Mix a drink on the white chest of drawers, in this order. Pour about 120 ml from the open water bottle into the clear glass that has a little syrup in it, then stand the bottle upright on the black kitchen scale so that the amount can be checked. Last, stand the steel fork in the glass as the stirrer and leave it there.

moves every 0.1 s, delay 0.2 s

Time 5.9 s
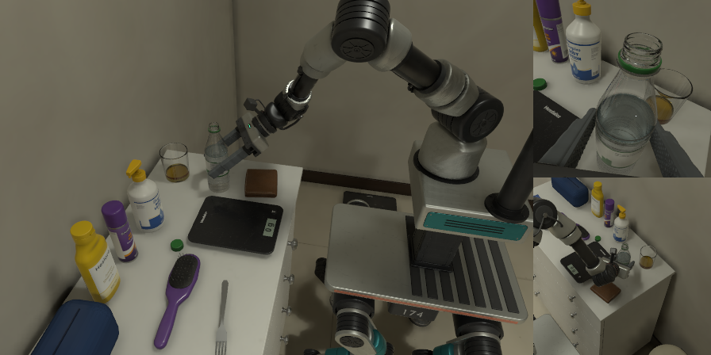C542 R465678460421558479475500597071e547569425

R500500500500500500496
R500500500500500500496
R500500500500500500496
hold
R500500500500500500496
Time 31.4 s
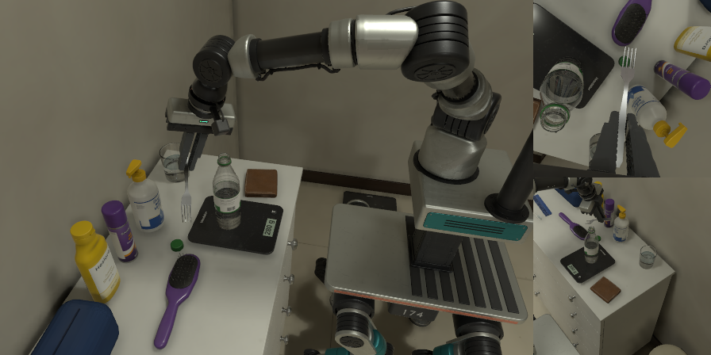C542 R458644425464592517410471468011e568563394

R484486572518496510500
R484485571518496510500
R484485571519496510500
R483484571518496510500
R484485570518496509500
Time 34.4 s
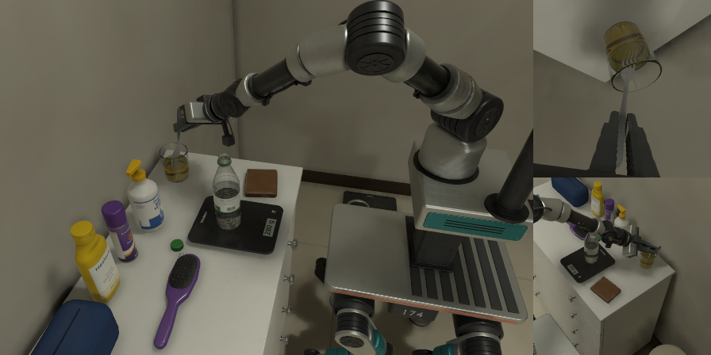C542 R443664483435560547425464444011e550570413

hold
hold
hold
R500501500500500500539
hold
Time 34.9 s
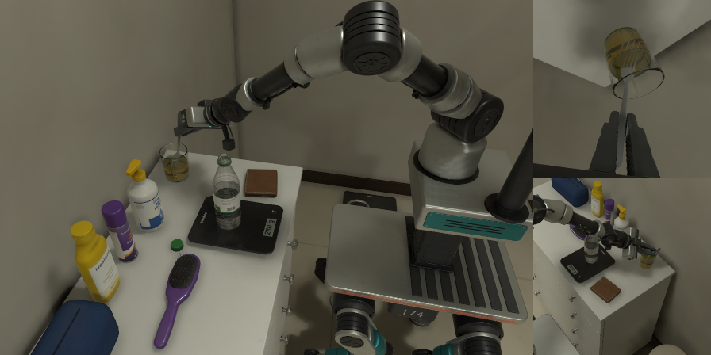C542 R443665483435560546426463444011e549570414

hold
hold
hold
hold
R502498498
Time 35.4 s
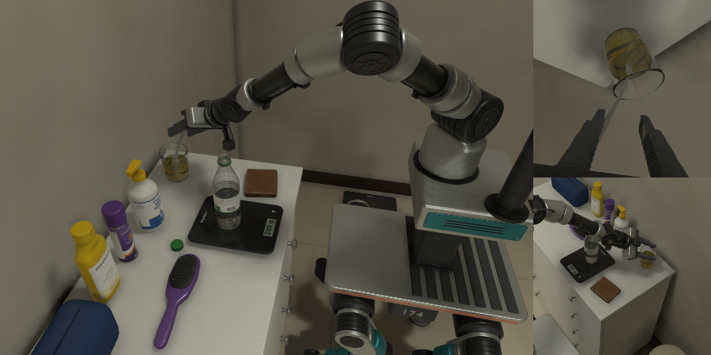C542 R443666483435560546426463444050e549570414

R506494495
R512486491
R518477487
R522465484
R525455481
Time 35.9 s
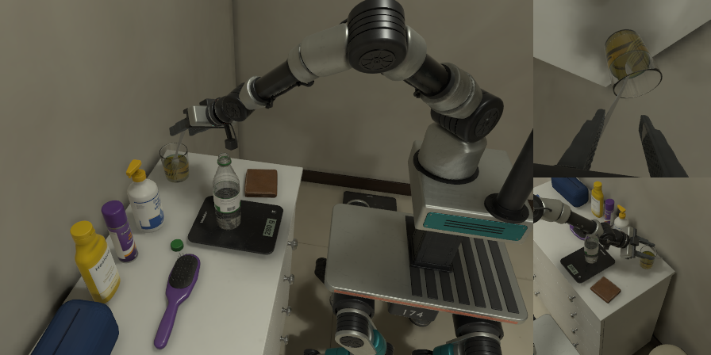C542 R446662481435560546426463444050e553567412

R525446482
R524441483
R521442486
R518446487
R514455490
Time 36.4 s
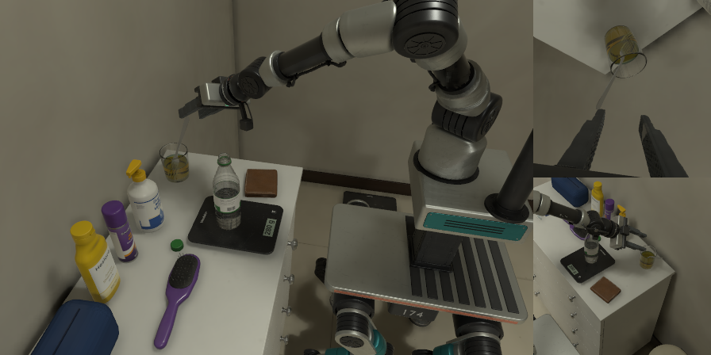C542 R456640474435560546426463444050e570556402

R510467492
R506479495500500500500
R503489498
hold
hold
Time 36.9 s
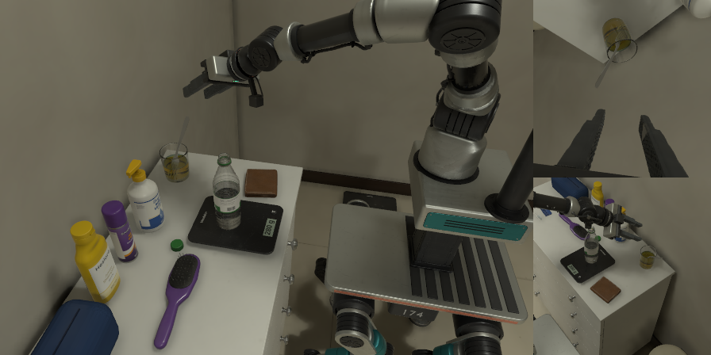C542 R460627471435560546426463444050e579553398

hold
hold
hold
hold
hold
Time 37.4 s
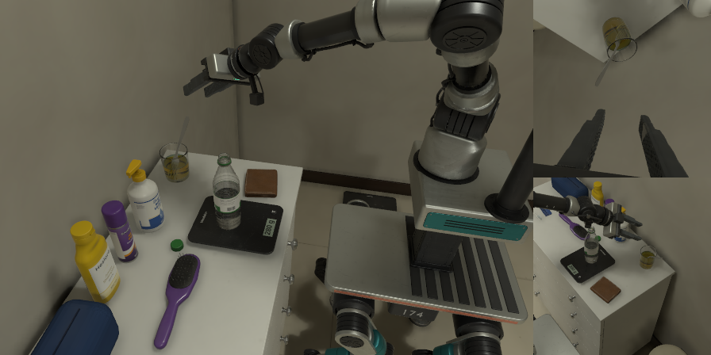C542 R460626471435560546426463444050e579553398

hold
hold
hold
hold
hold
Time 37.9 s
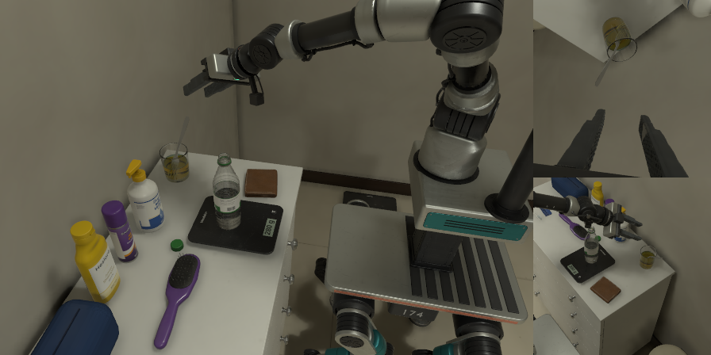C542 R460626471435560546426463444050e579553398

hold
hold
hold
hold
hold
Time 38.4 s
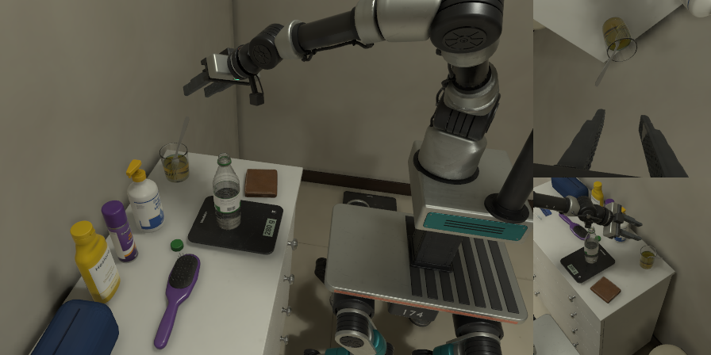C542 R460626471435560546426463444050e579553398

done
